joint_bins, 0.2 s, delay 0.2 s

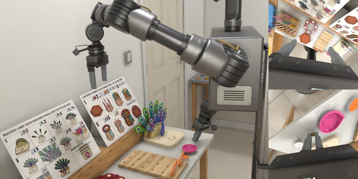R joints -25 53 -47 127 16 -61 -97, 218 -315 790, 35 0 -94, 50 85 19, 13. L joints 120 7 -111 73 -84 33 152, 584 112 1245, 0 0 -100, 0 -100 0, 110. Torso joints 855. Base. Camera 100 1225 1571, 27 -92 -29, -96 -27 -6

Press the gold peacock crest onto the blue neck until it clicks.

160 132 122 120 58 158 198 25 128 128 128 129 128 128 129 255 128 128 128 128
